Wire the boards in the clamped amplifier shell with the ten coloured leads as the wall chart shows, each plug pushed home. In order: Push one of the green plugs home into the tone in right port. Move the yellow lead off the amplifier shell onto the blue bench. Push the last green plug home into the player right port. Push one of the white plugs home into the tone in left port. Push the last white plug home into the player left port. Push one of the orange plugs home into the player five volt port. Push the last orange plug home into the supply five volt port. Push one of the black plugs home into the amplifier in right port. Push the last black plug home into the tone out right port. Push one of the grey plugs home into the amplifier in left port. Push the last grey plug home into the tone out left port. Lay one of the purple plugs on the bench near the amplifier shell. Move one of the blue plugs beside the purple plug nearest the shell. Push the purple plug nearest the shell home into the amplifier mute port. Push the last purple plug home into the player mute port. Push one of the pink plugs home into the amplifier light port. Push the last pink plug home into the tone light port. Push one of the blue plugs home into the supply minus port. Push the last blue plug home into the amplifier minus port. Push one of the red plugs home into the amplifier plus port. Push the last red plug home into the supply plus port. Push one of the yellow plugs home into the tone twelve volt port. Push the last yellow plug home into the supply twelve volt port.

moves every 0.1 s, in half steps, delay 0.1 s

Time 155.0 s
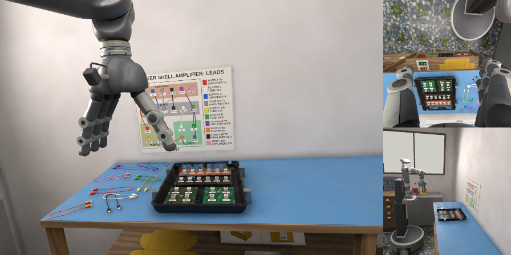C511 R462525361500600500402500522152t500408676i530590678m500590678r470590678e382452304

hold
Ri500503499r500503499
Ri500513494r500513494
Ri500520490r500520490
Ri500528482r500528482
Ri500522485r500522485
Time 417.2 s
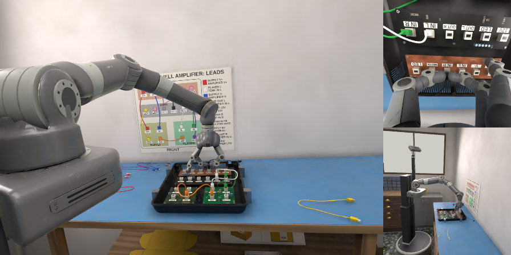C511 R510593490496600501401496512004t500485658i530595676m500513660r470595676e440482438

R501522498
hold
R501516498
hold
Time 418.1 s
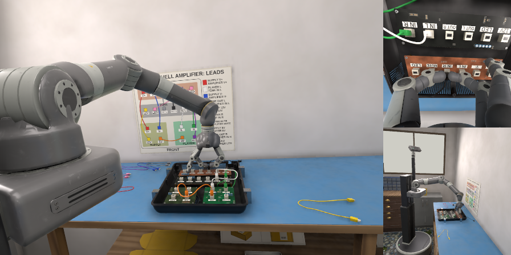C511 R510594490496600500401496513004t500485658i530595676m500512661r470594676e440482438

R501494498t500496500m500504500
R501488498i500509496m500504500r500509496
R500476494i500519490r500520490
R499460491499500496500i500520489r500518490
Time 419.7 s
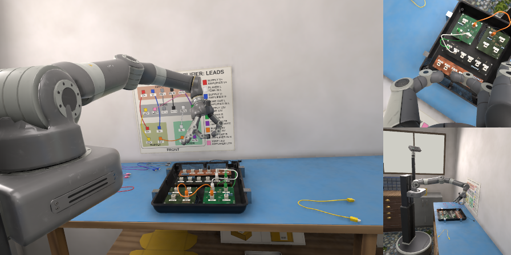C511 R515557492526589462409510460013t500481658i530621660m500517661r470625657e441482438

R527494526478440490500i500504496
R530502530478442490500
R534508531477444492500
R537512532479446495500i500503497
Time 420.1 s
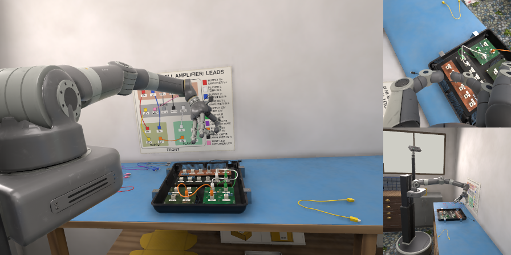C511 R522555497550579464437504422013t500481658i530622660m500517661r470625657e435487439

R538512530482446496500
R538510530487444495500
R534510529493442495500i500503497
R535508527497440497500
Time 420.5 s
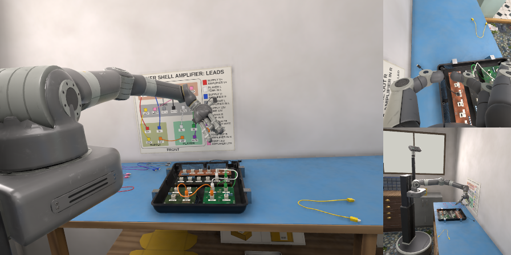C511 R530557505564573477475492404013t500481658i530621660m500517661r470625657e431491440

R536508525499438496500
R536510525499438496500i500503497
R534508523501442498500e505442491
R535508521501446498500e534428487
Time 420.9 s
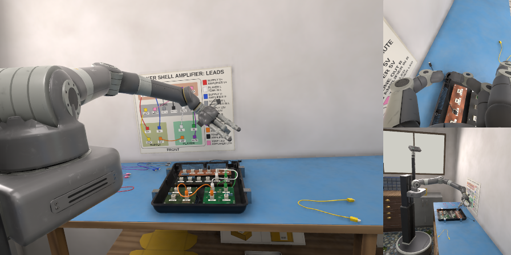C511 R538559512570571507520489403013t500481658i530620661m500517661r470625657e423485439

R533508520501448498500i500503497
R529512521503450499500
R527514520503454499500i500506495
R528518518502458501500i500507494
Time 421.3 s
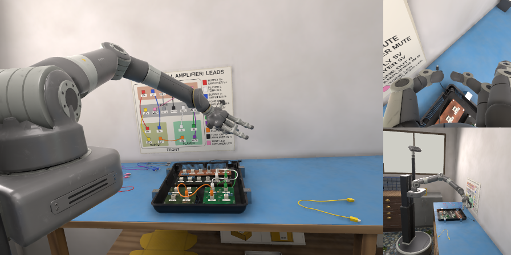C511 R545561517563570533556488418013t500481658i530618663m500517661r470625657e435470435

R526530517502462501500
R522544516502468501500
R513562511502480501500
R507574509504490501500
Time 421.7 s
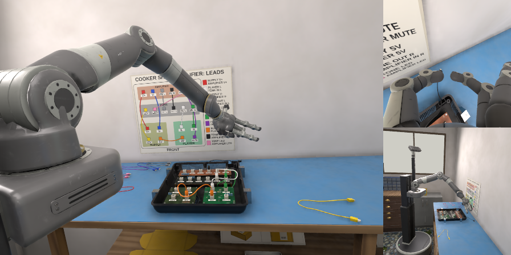C511 R550568521552570548577486437013t500481658i530624657m500517661r470625657e458464429

R504584506
R506584502
R502578501
R502564501
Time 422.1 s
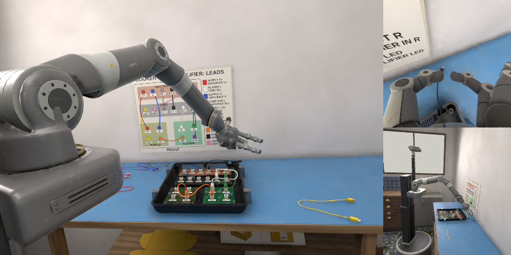C511 R552583523550570551579487441013t500481658i530625657m500517661r470625657e466475430

R500546500
R500532500
R500516500e512510496
R500508500e512504496
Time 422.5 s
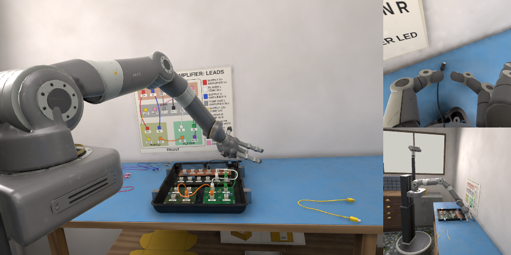C511 R552597523550570552579487440013t500481658i530625657m500517661r470625657e469484431

Re505500498
hold
hold
hold
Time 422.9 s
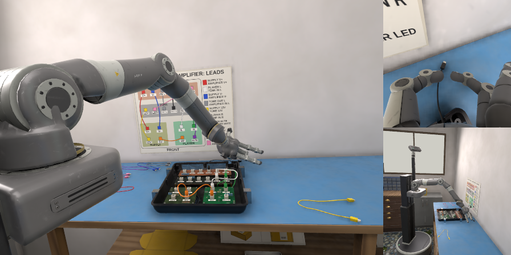C511 R552598523550570552579487440013t500481658i530625657m500517661r470625657e470484430

R505502504497502501500t500498500m500502499
R507504511497506503500
R509508516496510505500
R509508522494512506500m500501500
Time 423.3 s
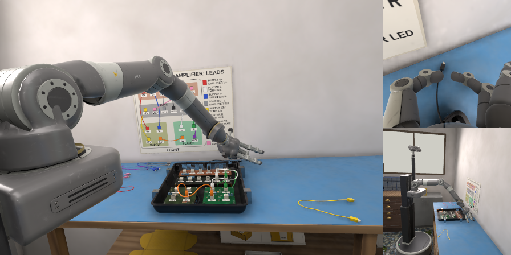C511 R553598524550571550578488439015t500480658i530625657m500518660r470625657e467488432

R506510525494508504500
R503516522497506503500
R505520510
R502518505
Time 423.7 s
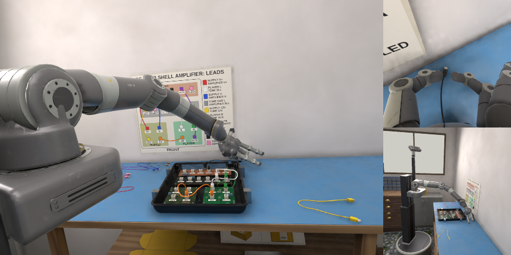C511 R555601529550575544574489434017t500479658i530625657m500519660r470625657e460503435

R501514503501500498500
R501512503
R501506503
R502506501
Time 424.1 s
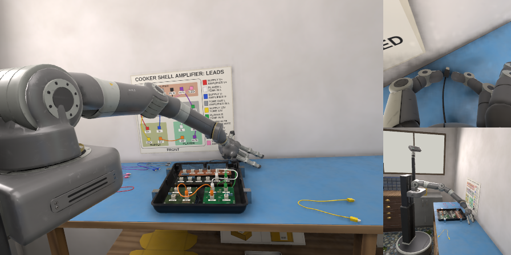C511 R555605530550575543574489434017t500479658i530625657m500519660r470625657e461508435

hold
hold
hold
Rt500504501m500495500
hold
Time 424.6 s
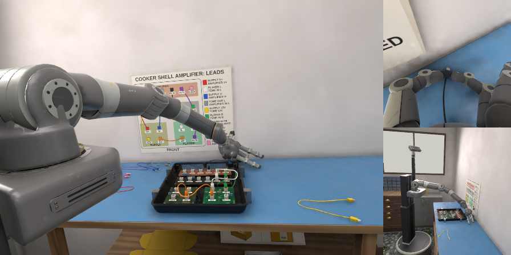C511 R555605530550575544574489434016t500479657i530625657m500519660r470625657e461508434

Rt500504501
Rt500504500m500495500
Rt500499500m500498499
Rt500501499i500498502m500495497r500498502
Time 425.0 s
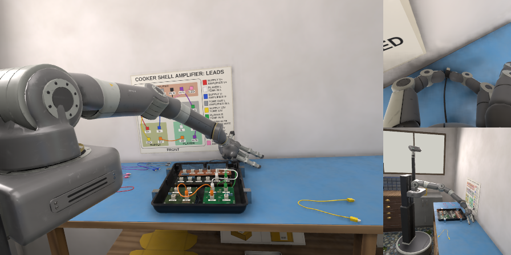C511 R555605530550575544574489434009t500483658i530625657m500515660r470625657e461509434

Rt500503498i500494506m500492495r500493506
Rt500504497i500490508m500492495r500491508
Rt500505498m500492497r500491507
Ri500492506r500491507
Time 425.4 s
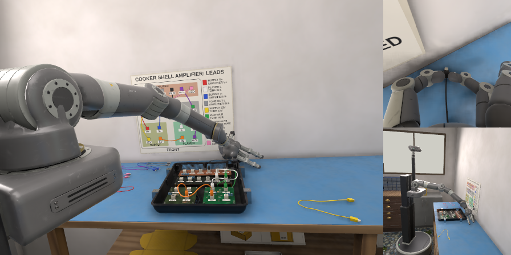C511 R555605530550575544574489434006t500483657i530621661m500512659r470623659e461509434

R500502500i500492505r500489509
R499502502t500506497i500492505
R499494504t500507497i500492505m500492496r500492506
R499482502i500492505
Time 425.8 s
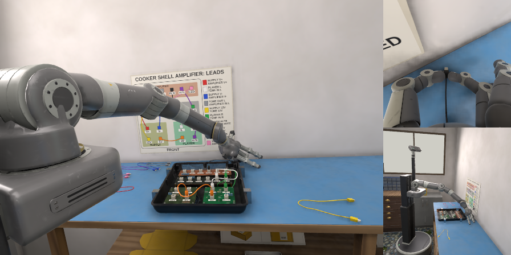C511 R556604529551575542574487434005t500483657i530609669m500512659r470616665e461508435

R499468502i500492505r500494504
R500458500t500505497i500493504m500493497
R500462500t500504498m500496498
R502472501t500503498i500499500r500499500
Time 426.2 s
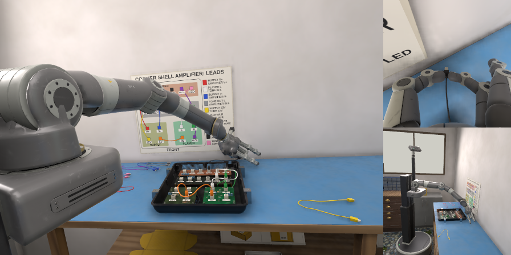C511 R555598530551575543574488434005t500484658i530600674m500512660r470608670e460502435

R503484499i500501499
Ri500502498m500496498
Ri500503498r500497501
hold
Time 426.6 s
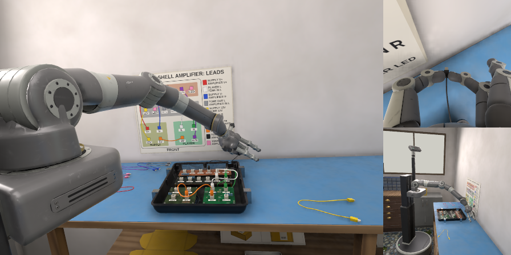C511 R555594530550575544574489434005t500484658i530599674m500512660r470606671e459498436

R500500500i500502499r500496502
R498498499499502502500t500504497i500500501m500494497r500497502
R495492496501506504500t500505497i500497502m500493497r500495503
R491484490501512509500i500495502r500494503
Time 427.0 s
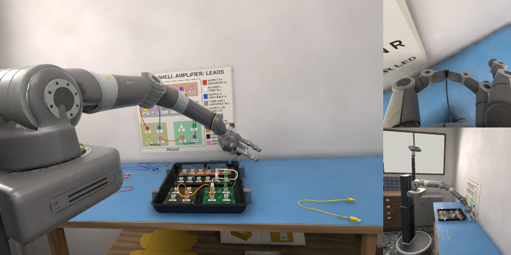C511 R555594529550575543573489433005t500484658i530602673m500512660r470602673e459499436

R485476482501520515500i500497501
R480468478502526520500t500506497i500497501m500492496r500496502
R476462472504532525500t500507496i500498501m500490494
R473460469505538529500t500508496m500488494r500498501
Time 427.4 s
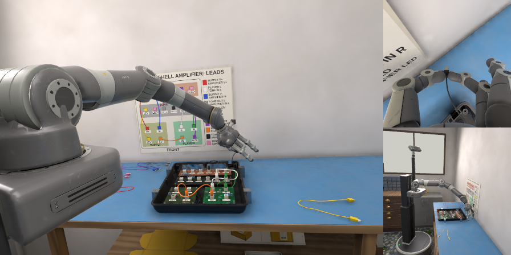C511 R552588525547580536562499421005t500484658i530597675m500512660r470596676e456493436

R471458467503542533500t500509495i500498501m500487493
R472460465504546535500t500510494m500485491
R472460465506548536500t500511493m500483490
R470462464506548538500
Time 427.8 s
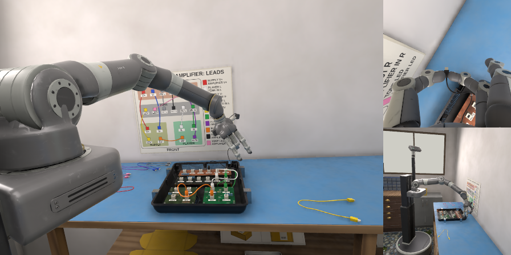C511 R545579518536589527531516406005t500484658i530595676m500512660r470595676e453483436

R469464462505548540500
R470472460505550540500
R468480457505552540500
R465486456507552541500
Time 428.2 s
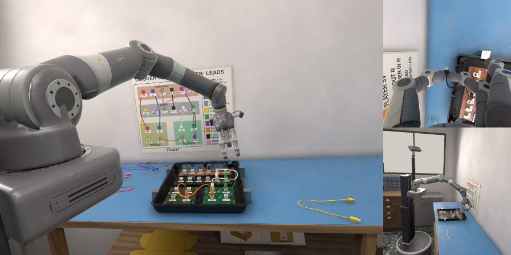C511 R538573509518596522488524404004t500484658i530595676m500512660r470595676e455473433

R463490453506552542500
R462494453506552542500
R463496453507550541500
R462498453506548538500
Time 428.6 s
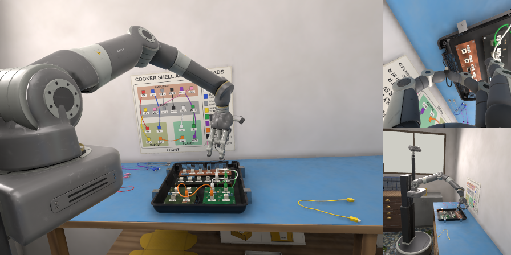C511 R529571499497597524444519419004t500484658i530595676m500512660r470595676e458464429

R462500453506548538500
R462506451506546538500
R462510451506544538500
R463514453506542536500
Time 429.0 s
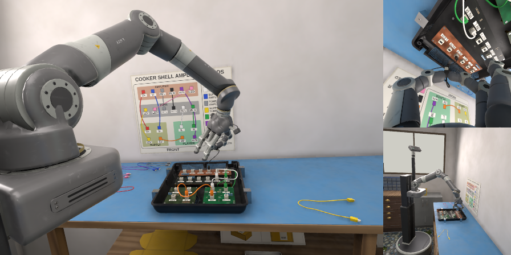C511 R520571489481592533416502446004t500484658i530595676m500512660r470595676e461455423

R463518455508540532500
R465526456507536528500
R467534461504530525500
R475544468504522518500
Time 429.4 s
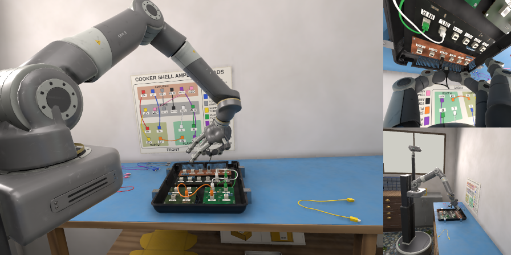C511 R512576479472585545405484472004t500484658i530595676m500512660r470595676e466449418

R483552477502514511500
R486552485502506507500t500510494i500499500m500486492r500499500
R493548491t500506496i500498501m500491495r500498501
R498538495t500505497m500493496r500499500
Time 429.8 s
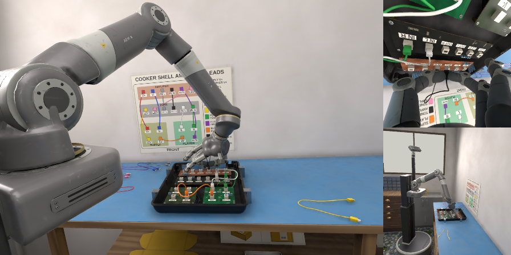C511 R508586475470582549405477481004t500484658i530595676m500512660r470595676e471453418

R499526497
R500514500i500501500m500491495
R500508500r500501500
hold
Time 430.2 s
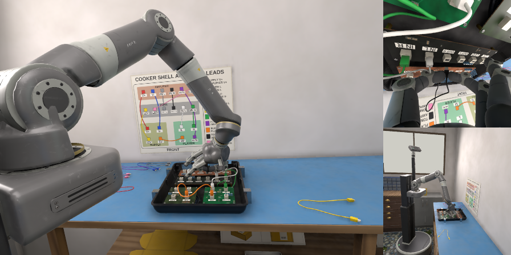C511 R508592474470582550405477481005t500484658i530594677m500512660r470594677e473457419

hold
hold
hold
hold
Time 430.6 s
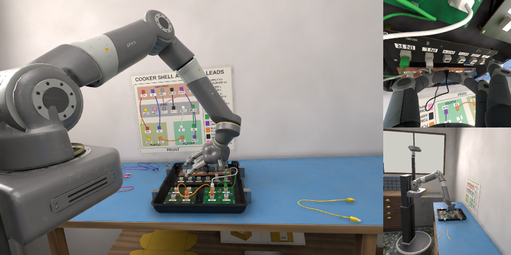C511 R508592474470582549405477481005t500484658i530595677m500512660r470595677e473457419

R501508498500496506500
R501516498500494513500
R503518499499496510500t500506497
R501514498499496504500
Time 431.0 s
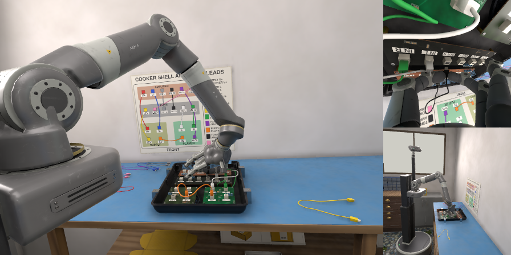C511 R508595474464580548407472478005t500484658i530595677m500512660r470594677e476460419

R499504497494488504500
R502498494485478505500t500507496m500489494
R506498496481474506500t500506497i500499500m500490495
R506496496482474504500
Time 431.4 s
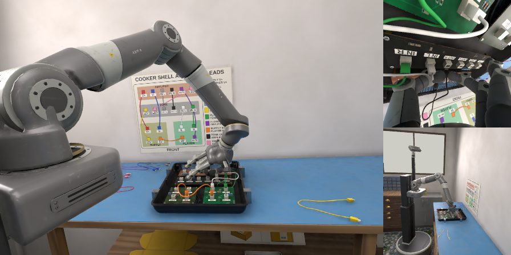C511 R508595473457582537411467470004t500484658i530595677m500512660r470594677e477464420

R504496495480474503500m500491495
R506498496480474503500
R508500496480474503500i500501500
R508500496482476502500
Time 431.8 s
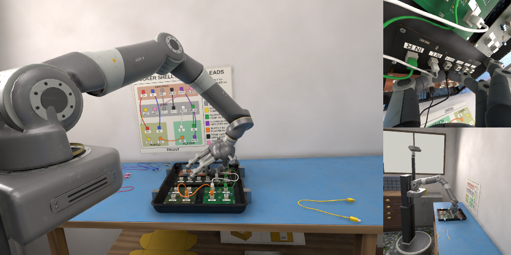C511 R509595472449585515419459458004t500484658i530594677m500512661r470594677e479472423

R504498499489486500500
R500498500
hold
R500500500500500500500
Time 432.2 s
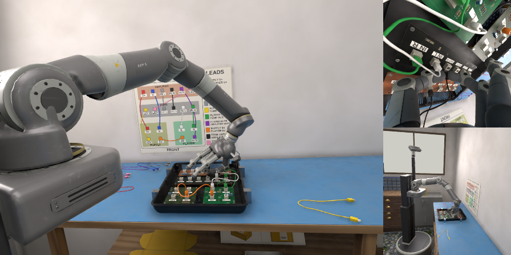C511 R510595471447585504423455454004t500484658i530595677m500512661r470594677e480478424

R500500500
hold
hold
R499494502498500499500
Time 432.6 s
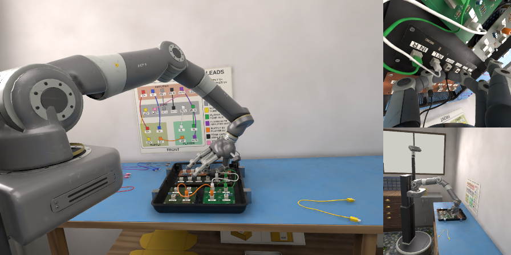C511 R510595471447585504423455454004t500484658i530595677m500512661r470594677e480478424

R499490504495502496500
R497484503498518487500
R496480499506536477500
R492482493509546469500
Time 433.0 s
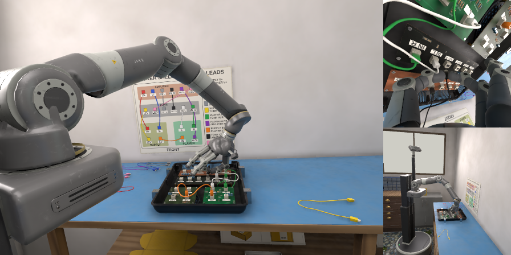C511 R510593472452587506419458459004t500484658i530595677m500512661r470594677e476474425

R489492488506550466500t500508496m500489494
R484498484502552463500t500509495m500487492
R481502481499554461500t500510494m500485491
R483502481498542470500t500511494m500484490
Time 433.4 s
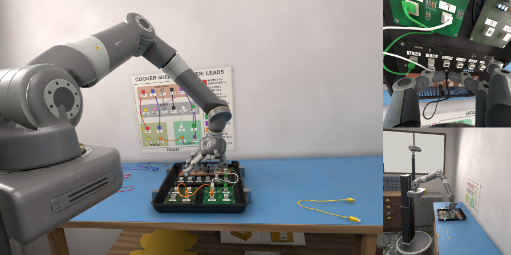C511 R508591470485596525401485498004t500484659i530595677m500512661r470594677e457456425

Rt500512493m500482489
hold
R503500499498500499500t500509495i500499500m500486492r500499500
Rt500506496m500491495
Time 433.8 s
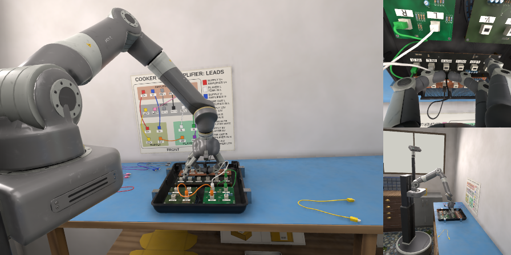C511 R507591468498597525401495511004t500485659i530595677m500512661r470594677e446451426

R496500501500500500500
Rr500501500
hold
hold
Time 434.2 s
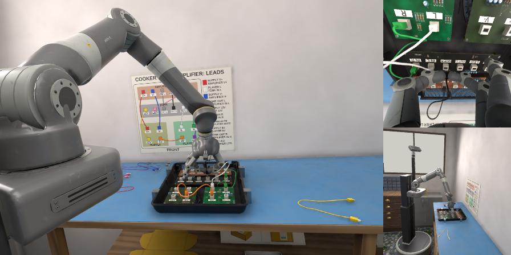C511 R507591468498597525401495511004t500484659i530593677m500512661r470594677e446451426

hold
R500504500
R502508501501500503500
R501510503
